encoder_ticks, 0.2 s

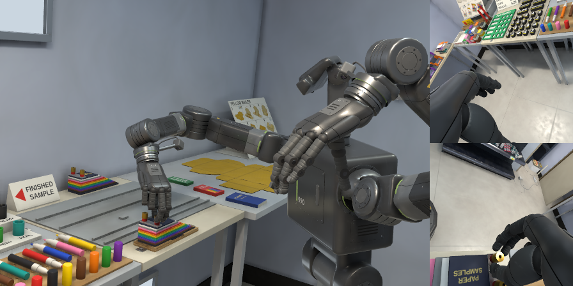R joints 109 41 -99 92 129 -67 -57, 474 -105 92, 0 0 -100, -19 98 0, 17, tips 14 31 125, 24 62 125, 6 63 125, -10 40 66, -21 39 59. L joints 20 112 23 88 110 -88 6, 382 494 354, 0 0 -100, -100 0 0, 96, tips 15 12 123, 21 -106 124, 4 -106 125, -13 -107 122, -28 -104 102. Torso joints 213. Base. Camera 788 1195 556, -32 -93 -19, -95 31 10
3288,2518,927,3098,3521,1288,1399,17,14,31,125,24,62,125,6,63,125,-10,40,66,-21,39,59,2273,3324,2313,3046,3303,1042,2121,96,15,12,123,21,-106,124,4,-106,125,-13,-107,122,-28,-104,102,213,0,0,2048

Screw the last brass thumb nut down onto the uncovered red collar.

3255,2418,965,2952,3575,1066,1105,17,15,31,125,24,63,125,6,63,125,-10,40,66,-21,39,59,2274,3327,2314,3042,3305,1040,2120,96,15,12,123,21,-106,124,4,-106,125,-13,-107,122,-28,-104,102,211,0,0,2048
